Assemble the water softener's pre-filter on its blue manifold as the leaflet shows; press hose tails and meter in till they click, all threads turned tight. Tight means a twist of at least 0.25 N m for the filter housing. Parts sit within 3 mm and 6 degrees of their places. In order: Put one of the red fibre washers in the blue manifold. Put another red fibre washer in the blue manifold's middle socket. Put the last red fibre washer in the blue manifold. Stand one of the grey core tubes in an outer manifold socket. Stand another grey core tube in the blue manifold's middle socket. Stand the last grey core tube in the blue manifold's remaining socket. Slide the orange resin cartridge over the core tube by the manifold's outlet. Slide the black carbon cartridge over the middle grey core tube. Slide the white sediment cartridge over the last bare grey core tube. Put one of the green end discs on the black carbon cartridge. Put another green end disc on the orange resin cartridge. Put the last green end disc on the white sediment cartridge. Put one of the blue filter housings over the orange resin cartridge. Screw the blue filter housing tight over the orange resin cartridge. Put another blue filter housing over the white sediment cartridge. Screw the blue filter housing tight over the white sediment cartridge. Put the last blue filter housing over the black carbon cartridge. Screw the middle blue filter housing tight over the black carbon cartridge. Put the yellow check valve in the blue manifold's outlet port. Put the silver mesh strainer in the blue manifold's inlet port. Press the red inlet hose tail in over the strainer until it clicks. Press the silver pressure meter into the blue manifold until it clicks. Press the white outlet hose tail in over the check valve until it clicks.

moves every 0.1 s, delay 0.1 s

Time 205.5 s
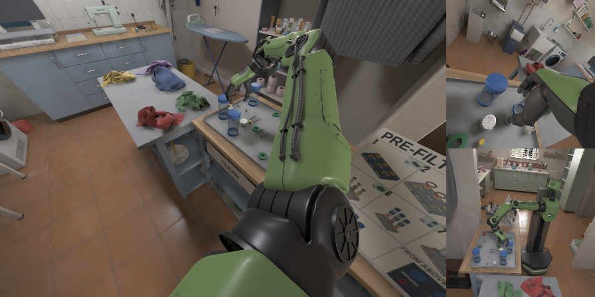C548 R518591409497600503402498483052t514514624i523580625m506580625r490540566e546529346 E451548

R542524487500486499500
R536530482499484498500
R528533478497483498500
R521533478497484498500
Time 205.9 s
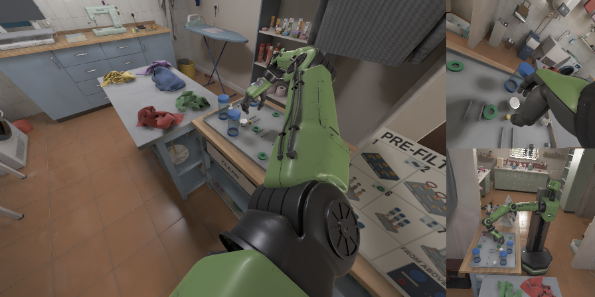C548 R535603404498600503408499462052t514514624i523580625m506580625r490540566e550538346 E451548

R513529484498490498500
R506524491499496498500
R502514496500499499500
R500505499
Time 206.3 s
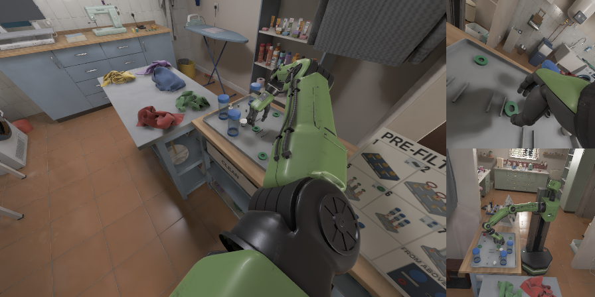C548 R540614398500600500413500451052t515514624i523580625m506580625r490540566e551543347 E451548

R500501500
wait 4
R499499500
hold
R499500500
R499500500
hold
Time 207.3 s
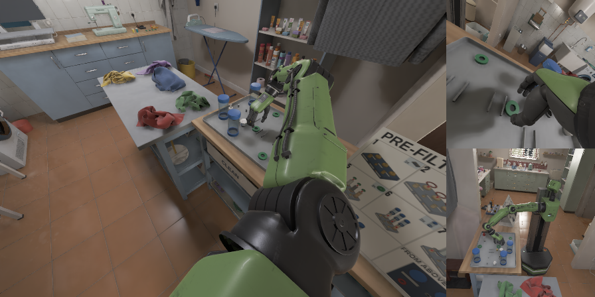C548 R540615398500600500413500451052t514514624i523580625m506580625r490540566e552543347 E451548

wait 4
R500508500500506500500
R500516501500512500500
R501519501500514500500
R501518501500513500500
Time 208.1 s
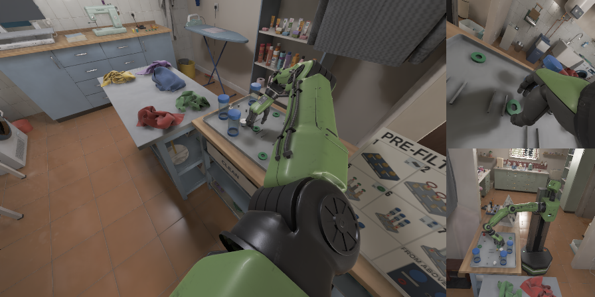C548 R540619398500600500408500460052t515514624i523580625m506580625r490540566e555544346 E451548

R500511500500508500500
hold
hold
R500500500
